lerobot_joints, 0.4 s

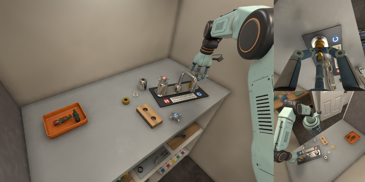R joints 45 34 68 8 70 -165, 418 -416 78, 1 0 -100, -46 89 -1, 9, tips 0 -11 145, 11 7 145, -11 7 145. Torso joints 166. Base. Camera 122 237 490, 60 -48 -64, -59 -80 5
{"j1.pos": 45.1, "j2.pos": 34.1, "j3.pos": 68.2, "j4.pos": 8.5, "j5.pos": 69.7, "j6.pos": -164.6, "grip.pos": 6, "thumb_x.pos": 0.0, "thumb_y.pos": -10.8, "thumb_z.pos": 145.5, "index_x.pos": 11.4, "index_y.pos": 6.9, "index_z.pos": 145.1, "middle_x.pos": -11.3, "middle_y.pos": 6.6, "middle_z.pos": 145.1, "t1.pos": 165.7, "forward.pos": 0.0, "left.pos": 0.0, "turn_left.pos": 0.0}

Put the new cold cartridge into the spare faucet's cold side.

{"j1.pos": 45.0, "j2.pos": 34.1, "j3.pos": 68.3, "j4.pos": 8.5, "j5.pos": 69.3, "j6.pos": -164.6, "grip.pos": 9, "thumb_x.pos": 0.0, "thumb_y.pos": 10.2, "thumb_z.pos": 132.5, "index_x.pos": -14.8, "index_y.pos": -8.9, "index_z.pos": 125.9, "middle_x.pos": 15.0, "middle_y.pos": -8.3, "middle_z.pos": 125.4, "t1.pos": 165.4, "forward.pos": 0.0, "left.pos": 0.0, "turn_left.pos": 0.0}
